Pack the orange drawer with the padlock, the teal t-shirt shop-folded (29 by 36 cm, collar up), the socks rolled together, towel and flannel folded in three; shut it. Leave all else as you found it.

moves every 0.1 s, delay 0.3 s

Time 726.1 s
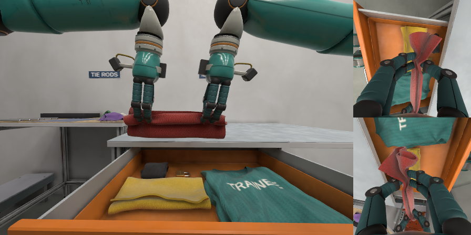C503 R522505321487597521498521402004t500477644i512497644m488498645e600469294 L481505322487597521502479598002t500520644i512500645m488501645e414454299 E500503

B497509500
B498506500
hold
hold
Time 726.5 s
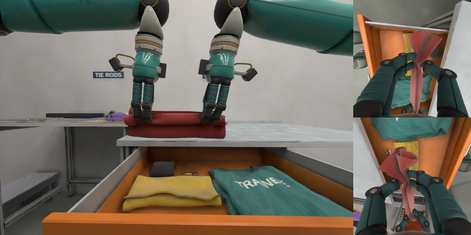C503 R522505321487597521498520402004t500477644i512497644m488498645e600469294 L481505322487597521502479598002t500520644i512500645m488501645e414454300 E500503

hold
R500500500 L500500500
hold
E500503
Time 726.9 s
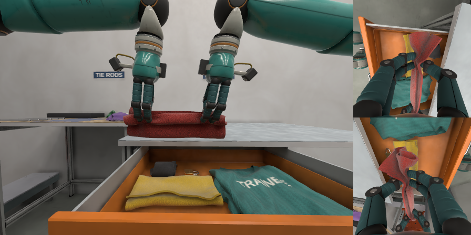C503 R522505321487597521498520402004t500477644i512497644m488498645e599469294 L481505322486597521502479598002t500520644i512500645m488501645e414454299 E500503

E500520
E500545
E500564
E500564
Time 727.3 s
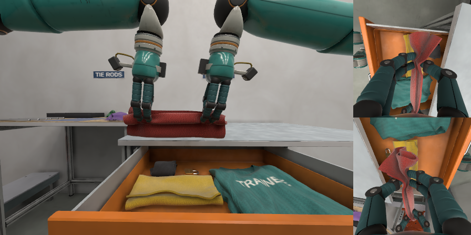C504 R522505321487597521498520402004t500477644i512497644m488498645e599469294 L480505321486597521502479598002t500520644i512500645m488501645e414453299 E500504

E500543
hold
hold
hold
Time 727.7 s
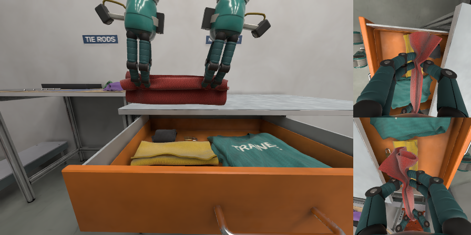C519 R522497320487597521498520402004t500477644i512497644m488498645e599461294 L480497321486597521502479598002t500520644i512500645m488501645e414446299 E500519

hold
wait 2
R500505500 L500505500
R500510499 L500511499
R500517499501500501500 L500518499501500500500
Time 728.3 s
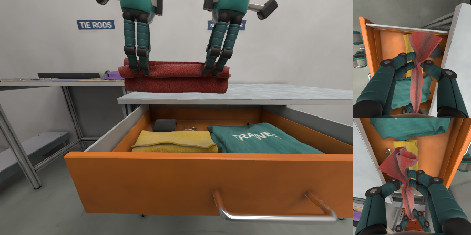C520 R522497320487597521498520402004t500477644i512497644m488498645e599461294 L480497321486597521502479598002t500520644i512500645m488501645e414445299 E500520

R500522498 L500523498
R500526497501500500500 L500526497501500501500
R499528497502501501500 L499528497
R499529498 L499529498501500501500
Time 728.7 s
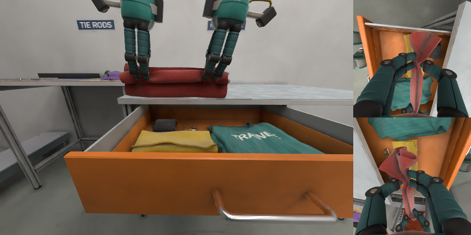C520 R522504320486597521498521402004t500477644i512497644m488498645e601465293 L480504320487597522502478597002t500520644i512500645m488501645e413449299 E500520

R500528498501500501500 L500529499
R500529499501500501500 L500529499501500501500
R500529500 L500529499
R499529500501500500500 L500530499
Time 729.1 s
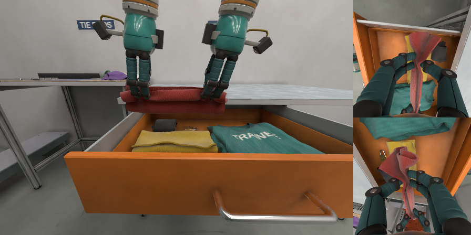C520 R521514319485596523497523403004t500477644i512497644m488498645e602472292 L480514319485596524503477597002t500520644i512500645m488501645e414455301 E500520

R499529500 L500529500501500500500e501513501
R500529500 L500529500e502514501
R500528500501500501500 L501529500e502515501
R500527500 L500528500
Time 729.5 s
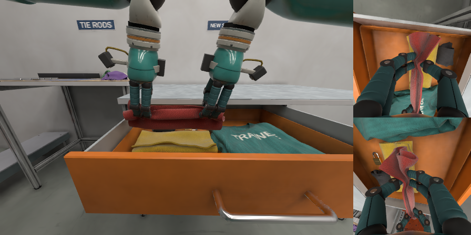C520 R521527318484596524497524403004t500477644i512497644m488498645e603479290 L480527318485596524503476597002t500520644i512500645m488501645e414462301 E500520

R500524500 L500523501500500501500
R500520499 L500519500
R500513500 L500513500
R501506500 L500507500
